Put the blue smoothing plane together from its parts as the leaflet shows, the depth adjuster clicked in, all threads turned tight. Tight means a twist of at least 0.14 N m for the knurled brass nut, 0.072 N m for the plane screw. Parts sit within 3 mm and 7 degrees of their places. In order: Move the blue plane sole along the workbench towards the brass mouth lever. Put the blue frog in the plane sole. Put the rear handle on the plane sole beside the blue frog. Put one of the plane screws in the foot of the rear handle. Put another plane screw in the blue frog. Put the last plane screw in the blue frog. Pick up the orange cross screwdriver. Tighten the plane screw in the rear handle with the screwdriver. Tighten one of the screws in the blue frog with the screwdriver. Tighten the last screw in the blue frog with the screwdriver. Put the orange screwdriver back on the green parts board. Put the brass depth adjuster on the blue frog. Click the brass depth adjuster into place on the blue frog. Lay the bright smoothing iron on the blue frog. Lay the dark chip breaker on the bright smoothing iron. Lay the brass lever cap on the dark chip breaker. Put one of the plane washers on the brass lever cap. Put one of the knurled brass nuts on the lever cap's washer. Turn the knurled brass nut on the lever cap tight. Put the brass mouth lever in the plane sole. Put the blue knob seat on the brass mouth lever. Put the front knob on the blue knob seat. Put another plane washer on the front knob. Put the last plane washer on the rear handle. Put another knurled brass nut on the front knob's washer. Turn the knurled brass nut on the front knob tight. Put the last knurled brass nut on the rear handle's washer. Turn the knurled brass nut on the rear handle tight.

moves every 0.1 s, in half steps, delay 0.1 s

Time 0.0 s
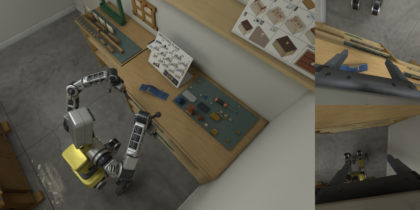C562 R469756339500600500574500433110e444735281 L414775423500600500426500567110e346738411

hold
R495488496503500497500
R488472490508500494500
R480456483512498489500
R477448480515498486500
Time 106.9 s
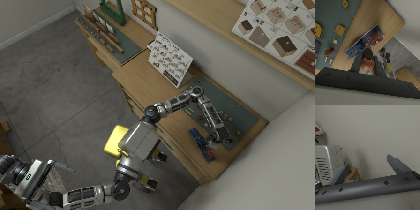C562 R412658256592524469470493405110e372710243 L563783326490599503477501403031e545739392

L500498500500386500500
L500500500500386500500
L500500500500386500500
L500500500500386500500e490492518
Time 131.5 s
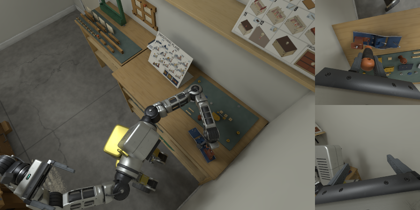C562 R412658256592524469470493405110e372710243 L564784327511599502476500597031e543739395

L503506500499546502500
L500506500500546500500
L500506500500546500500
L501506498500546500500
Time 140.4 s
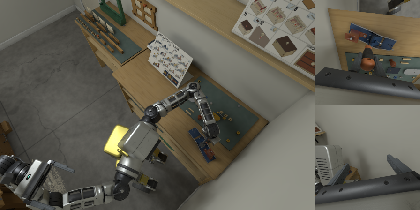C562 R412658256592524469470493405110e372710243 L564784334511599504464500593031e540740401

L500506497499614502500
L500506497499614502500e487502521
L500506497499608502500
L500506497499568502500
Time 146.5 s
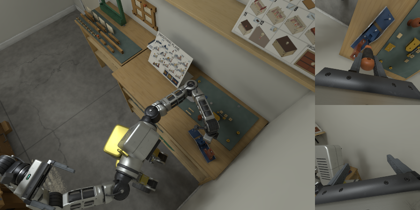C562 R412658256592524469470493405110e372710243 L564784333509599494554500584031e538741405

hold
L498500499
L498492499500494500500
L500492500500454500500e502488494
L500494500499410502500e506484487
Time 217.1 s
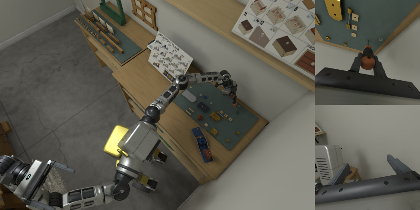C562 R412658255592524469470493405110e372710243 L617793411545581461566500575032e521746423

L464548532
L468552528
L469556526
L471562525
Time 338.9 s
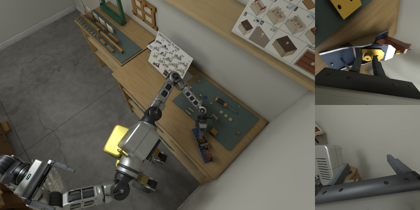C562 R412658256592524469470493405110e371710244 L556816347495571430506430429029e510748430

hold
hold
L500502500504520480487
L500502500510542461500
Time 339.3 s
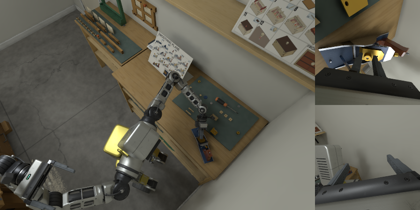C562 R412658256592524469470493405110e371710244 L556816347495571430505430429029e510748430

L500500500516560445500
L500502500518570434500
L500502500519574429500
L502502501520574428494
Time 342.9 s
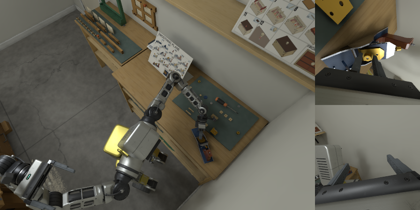C562 R412658256592524469470493405110e371710244 L556816346495575434482434427029e510749429

L500500500500502500485
hold
hold
hold
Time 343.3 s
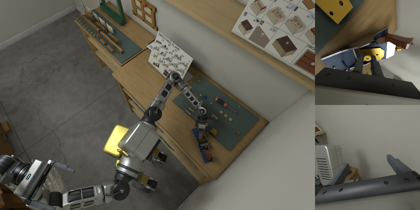C562 R412658256592524469470493405110e371710244 L556816346495575434482434427021e510749429

L500500500501500498492
hold
L500500500500502497500
L500500500504518483500
L500500500509536465500
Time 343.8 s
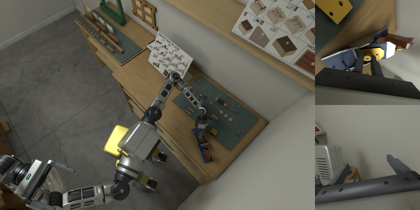C562 R412658256592524469470493405110e371710244 L556816346496576435478435427021e510748429

L502500501512548455500
L502500501515554449500
L502500501515556447500
L500500500515556447500
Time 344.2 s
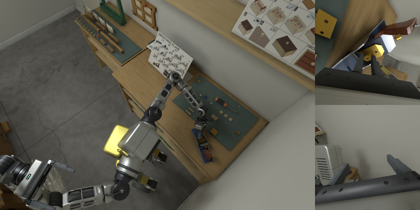C562 R412658256592524469470493405110e371710244 L556816347501583444433459438021e510748429

L500500500515556447500
L500500500515556447500
L500500500513556448500
L500500500513556448500
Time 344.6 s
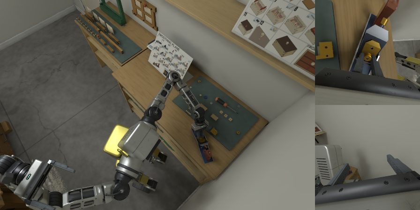C562 R412658256592524469470493405110e371710244 L556816347514586451404499471021e509747430

L500500500515556447500
L500500500516556448500
L500500500515554449500
L500500500513556448500
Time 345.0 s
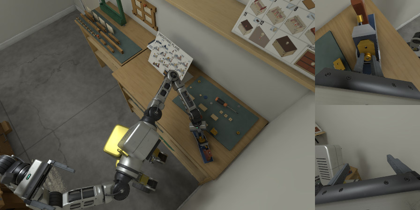C562 R412658256592524469470493405110e371710244 L557816347528583452409539514020e506746431

L500500500515556447500
Re500498500 L500500500516556448504e481498507
L500500500516556448500
L499500502515552452500
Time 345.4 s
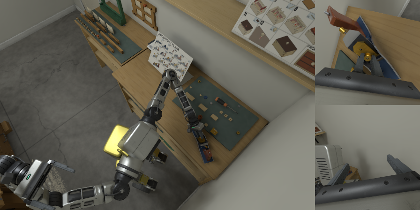C562 R412658256592524469470493405110e371710243 L557816346539575446445566552020e502745433

L497500500509532471500
L497500500504512490500
hold
hold
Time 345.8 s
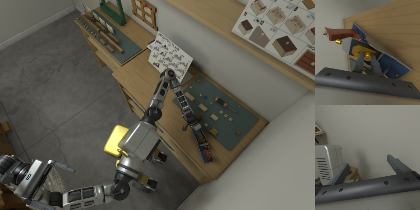C562 R412658256592524469470493405110e371710243 L557816346541570442470571564020e501744433

L499500502500500500533
hold
L499500502
hold
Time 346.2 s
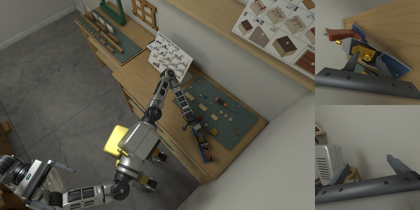C562 R412658256592524469470493405110e371710243 L557816347541570442470571564053e501744433

hold
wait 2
L496492505
L492482512
L490468515
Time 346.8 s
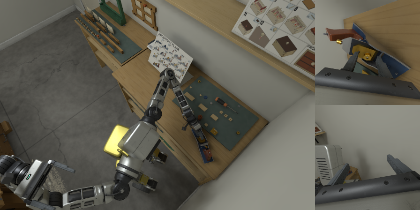C562 R412658256592524469470493405110e371710243 L556814348541570442470570564053e499743434

L492452512
L496434507500498503500
L502422501499494507500
L510436501498486517500
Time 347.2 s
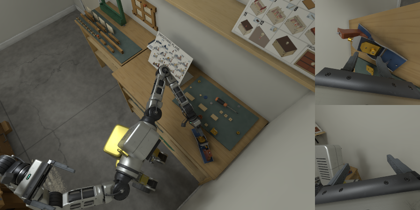C562 R412658256592524469470493405110e371710243 L555801350541571443466570563053e492738436

L520462504499474528500
L532486506498462538500
L537500509500452545500
L540504511502444547500
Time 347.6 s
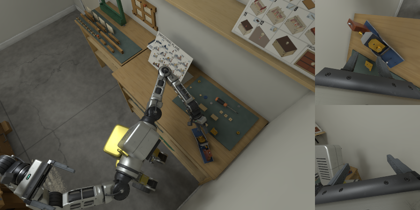C562 R412658256592524469470493405110e371710243 L561796351534581453434556549053e499741434

L540504511503442545500
L538504512505440544500
L538504512506438539500
L538502512508436536500
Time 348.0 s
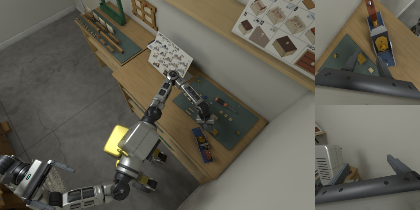C562 R412658256592524469470493405110e371710243 L569797354523592468405528513053e513747428

L538502512512436535500
L538502512515436532500
L538502512516434527500e556510453
L538504512517434523500
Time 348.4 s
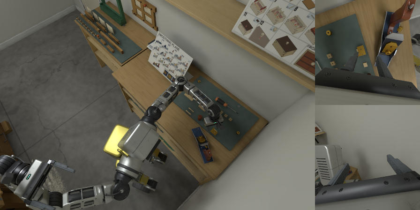C562 R412658256592524469470493405110e371710243 L578797356510598486406505467053e526751419

L535508512517438520500
L526524509515450516500
L519540506512466510500
L510556504507482504500
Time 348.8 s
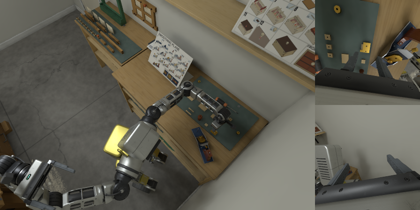C562 R412658256592524469470493405110e371710243 L584802358500600499425499434053e533754410

L504564501503494500500
L500552500
L500532500
L500516500
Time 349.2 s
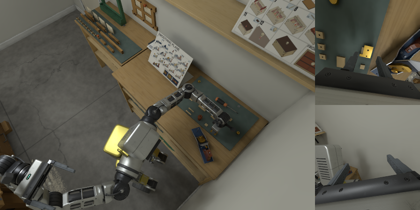C562 R412658256592524469470493405110e371710243 L584813358500600500427500432053e533757410

hold
hold
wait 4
L500508500
L500520500
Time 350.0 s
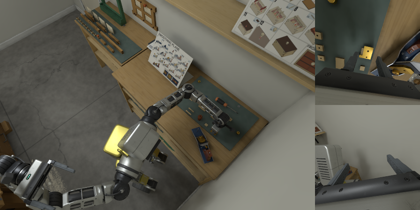C562 R412658256592524469470493405110e371710243 L584814358500600500426500432053e533757410

L500534497
L500542497
L500536500
L500526500
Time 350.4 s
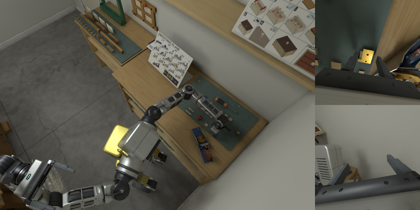C562 R412658256592524469470493405110e371710243 L584822358500600500426500432053e533760409

hold
L500504500
hold
hold
L500500500500500500471
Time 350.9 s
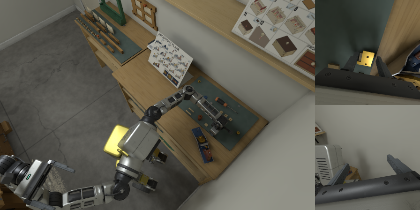C562 R412658256592524469470493405110e371710243 L584824358500600500426500432053e533760409

hold
hold
hold
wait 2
L500486500500500500490
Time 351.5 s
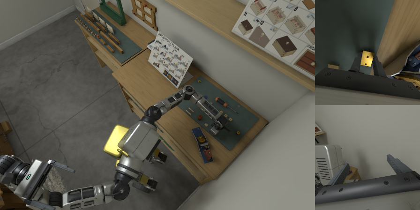C562 R412658256592524469470493405110e371710243 L584824358500600500426500432032e533760409

L500468500
L499438502
L494418500
L478418504502508501500
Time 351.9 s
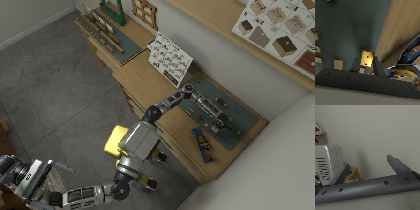C562 R412658256592524469470493405110e371710243 L584812358501600500426500432031e533757410

L457434510502518501500
L429460518499530502500
L405482524499540502500
L395496526499542502500
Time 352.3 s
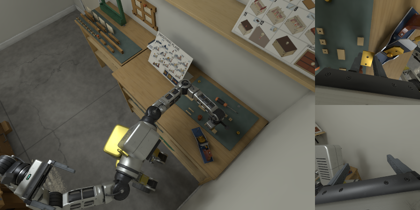C562 R412658256592524469470493405110e371710243 L569802362501600500414501449031e525752419

L398500523500540503500
L422506517500532503500
L448512511499522502500
L473518506
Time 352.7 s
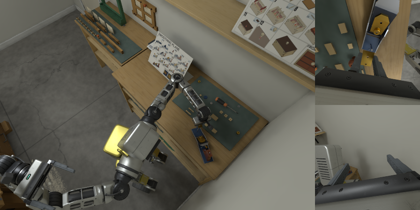C562 R412658256592524469470493405110e371710243 L552803365500600500404500471031e514748427

L492520503500504500500
L499514502
hold
hold
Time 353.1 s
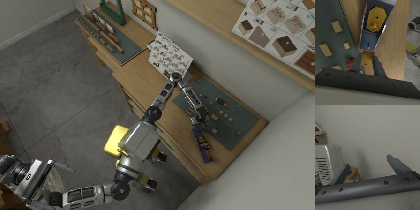C562 R412658256592524469470493405110e371710243 L551806366500600500404500473031e513748428

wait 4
L504500493
L506500487
L507502480
L508502478500502500500
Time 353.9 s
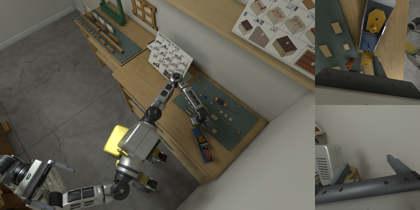C562 R412658256592524469470493405110e371710243 L552806364500600500404500473031e516749426

L505504485
L502506494
L500510500
L500512500
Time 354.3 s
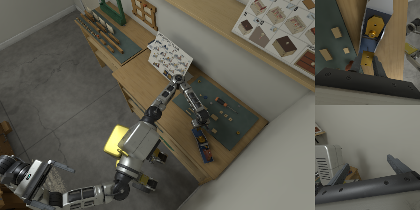C562 R412658256592524469470493405110e371710243 L553807361500600500404500474031e518751425

L500514500
L500514500
L500512500
L500508500
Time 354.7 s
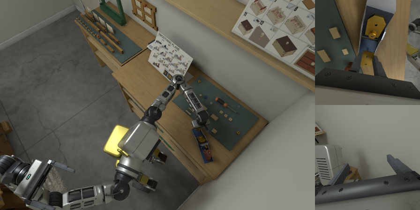C562 R412658256592524469470493405110e371710243 L553810361500600500404500474031e518751425

hold
hold
L498504499
hold
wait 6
